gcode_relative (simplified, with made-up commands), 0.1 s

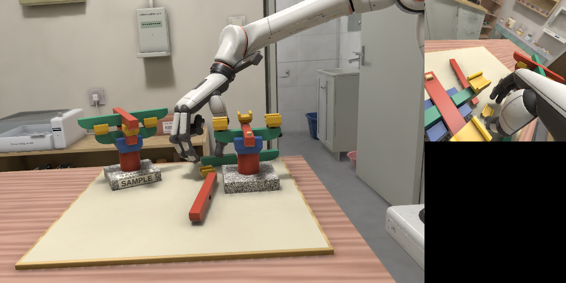R 637 -96 73, -7 15 -99, 92 38 0, 45, tips 21 33 177, 34 100 178, 10 100 178, -14 57 94, -30 56 85. Base. Camera 611 768 324, 1 -97 -25, -100 1 -6

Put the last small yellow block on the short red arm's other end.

G91 G1 X0.3 Y0.0 Z-2.4 A0.0 B0.1 C0.5 S45.8
